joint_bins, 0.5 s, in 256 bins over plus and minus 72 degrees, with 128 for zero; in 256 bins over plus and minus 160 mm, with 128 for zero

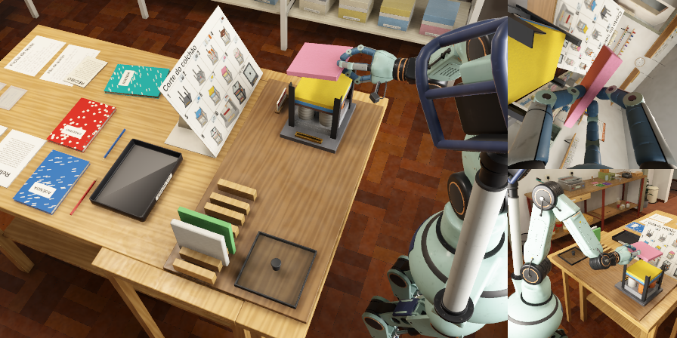R joints 43 3 138 -63 -65 36, 455 -160 306, 96 19 -20, 21 -2 98, 17, tips 0 -20 146, 12 8 145, -13 8 145. Torso joints 276. Base. Camera -40 807 1257, 40 -44 -80, -79 -61 -6

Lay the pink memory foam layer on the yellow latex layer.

132 136 128 129 123 116 4 128 128 128 128 128 128 128 128 128 128 128 128 128
